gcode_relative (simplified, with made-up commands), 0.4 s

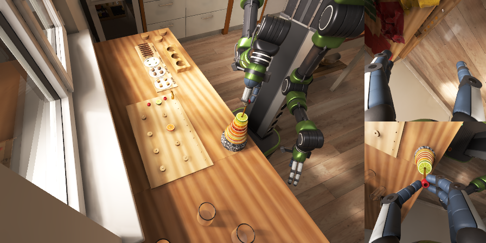R 482 234 1114, -2 6 -100, -92 -39 0, 8, tips 0 -15 145, 12 10 146, -12 11 147. L 289 478 717, 31 34 -89, -76 -47 -45, 126, tips 0 75 145, 12 -74 147, -12 -74 147. Base. Camera 949 538 1640, -32 -52 -79, -85 53 0

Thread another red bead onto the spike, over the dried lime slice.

T1 G91 G1 X1.1 Y0.2 Z-36.5 A0.0 B0.0 C0.0 S0.0
